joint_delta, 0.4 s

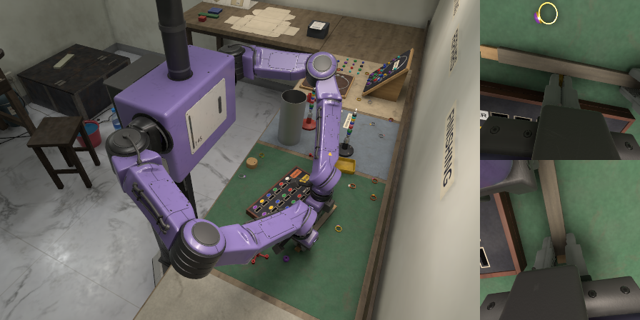R joints 84 29 66 96 -82 -57 7, 475 -43 16, 6 25 -97, 97 -23 0, 19. L joints 96 19 54 91 -68 -65 75, 480 66 28, 1 1 -100, -22 -98 -1, 5. Torso joints 798. Base. Camera 563 -606 930, -34 62 -70, 88 47 -1

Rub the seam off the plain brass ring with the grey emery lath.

R492505508499501496487481 L507571490546420532496495 T501 B500500500
